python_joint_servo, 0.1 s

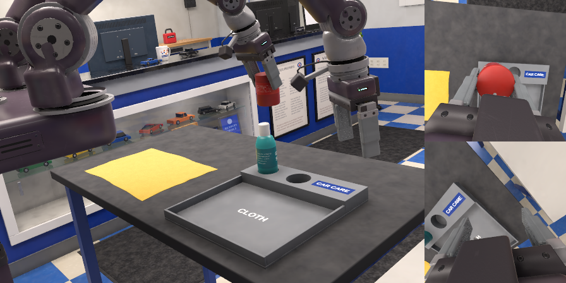R joints 27 42 21 78 1 34 -1, 494 -408 190, 9 -3 -100, -45 -90 -1, 94. L joints -32 42 19 65 -18 38 44, 567 -79 265, 35 0 -94, 0 -100 0, 58. Torso joints 838. Base. Camera -121 -907 451, 50 82 -29, 83 -55 -12
right.servo_j([0.470, 0.730, 0.368, 1.353, 0.016, 0.593, -0.022])
right.gripper.move(0.094)
left.servo_j([-0.558, 0.734, 0.332, 1.129, -0.308, 0.659, 0.772])
left.gripper.move(0.058)
torso.move(0.838)
base.move(0.000, 0.000, 0.000)

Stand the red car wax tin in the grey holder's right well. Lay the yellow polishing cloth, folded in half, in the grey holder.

right.servo_j([0.470, 0.730, 0.368, 1.353, 0.015, 0.592, -0.020])
left.servo_j([-0.644, 0.836, 0.276, 1.012, -0.296, 0.733, 0.796])
left.gripper.move(0.049)
